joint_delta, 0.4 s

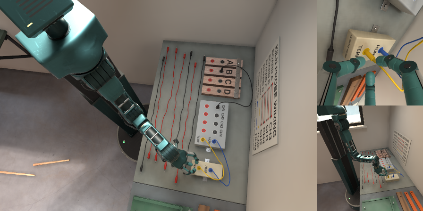R joints 2 4 98 1 -100 -26, 497 30 93, 62 28 -74, 67 30 68, 25, tips 0 -19 152, 18 11 153, -20 11 153. Torso joints 791. Base. Camera 550 -42 1247, -33 15 -93, 70 70 -14

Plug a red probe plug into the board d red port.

R493450612559410626498t500499500i500499500m502499500 B500500500
